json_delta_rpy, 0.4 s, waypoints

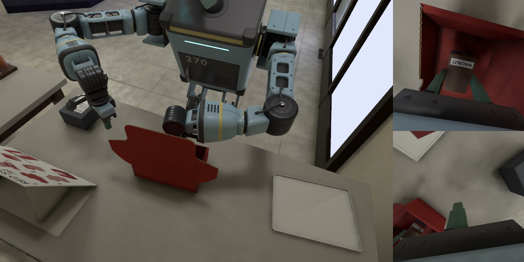R 491 -265 135, 0 -1 -100, -48 -88 1, 0. L 492 9 60, -1 0 -100, 100 4 -1, 55. Base. Camera 937 205 778, -63 -18 -76, -32 95 4

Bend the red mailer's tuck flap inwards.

{"right": {"position": {"x": 0.1, "y": 0.0, "z": -0.2}, "rotation": {"roll": 0.4, "pitch": -0.1, "yaw": 0.9}}, "left": {"position": {"x": -0.2, "y": -0.2, "z": -2.8}, "rotation": {"roll": 0.2, "pitch": -0.1, "yaw": -0.1}, "grip": 0.64}, "base": {"forward": 0.2, "left": -0.1, "turn_left": 0.0}}
